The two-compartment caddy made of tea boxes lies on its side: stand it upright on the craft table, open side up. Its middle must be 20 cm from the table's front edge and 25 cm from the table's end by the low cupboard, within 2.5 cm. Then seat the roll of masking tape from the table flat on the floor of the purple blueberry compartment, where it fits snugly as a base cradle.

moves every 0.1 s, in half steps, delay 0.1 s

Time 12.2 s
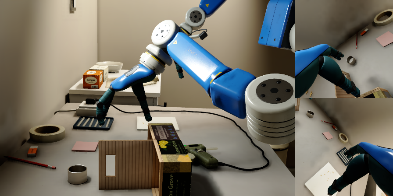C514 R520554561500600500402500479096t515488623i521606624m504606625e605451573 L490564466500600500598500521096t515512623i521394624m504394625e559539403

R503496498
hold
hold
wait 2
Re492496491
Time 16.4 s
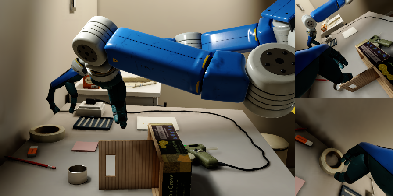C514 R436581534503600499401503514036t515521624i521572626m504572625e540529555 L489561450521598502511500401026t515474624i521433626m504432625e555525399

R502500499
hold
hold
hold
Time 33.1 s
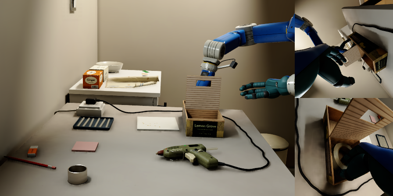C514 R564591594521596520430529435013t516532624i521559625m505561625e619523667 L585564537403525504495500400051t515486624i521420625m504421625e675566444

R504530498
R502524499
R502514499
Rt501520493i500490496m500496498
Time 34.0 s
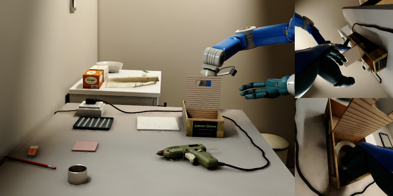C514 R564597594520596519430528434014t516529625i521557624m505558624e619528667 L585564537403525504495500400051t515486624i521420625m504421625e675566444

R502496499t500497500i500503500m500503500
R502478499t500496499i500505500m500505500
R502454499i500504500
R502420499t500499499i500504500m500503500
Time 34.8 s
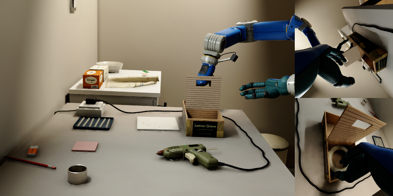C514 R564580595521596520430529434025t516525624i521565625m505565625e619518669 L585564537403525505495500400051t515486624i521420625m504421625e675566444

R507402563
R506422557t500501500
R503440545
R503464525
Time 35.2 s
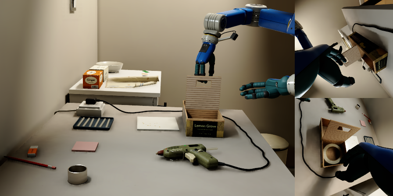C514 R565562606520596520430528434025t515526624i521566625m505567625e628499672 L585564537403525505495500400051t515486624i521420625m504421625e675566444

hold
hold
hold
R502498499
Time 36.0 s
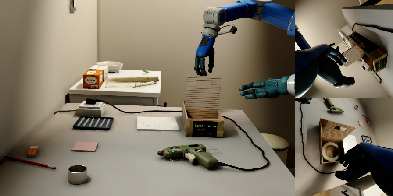C514 R565558609521596520430529434025t515527624i521566625m505567625e630493672 L585564537403525504495500400051t515486624i521420625m504421625e675566444

hold
hold
hold
hold
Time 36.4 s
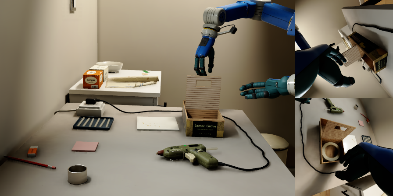C514 R565558609521596520430529434025t515527624i521566625m505567625e630494673 L585564537403525504495500400051t515486624i521420625m504421625e675566444

done
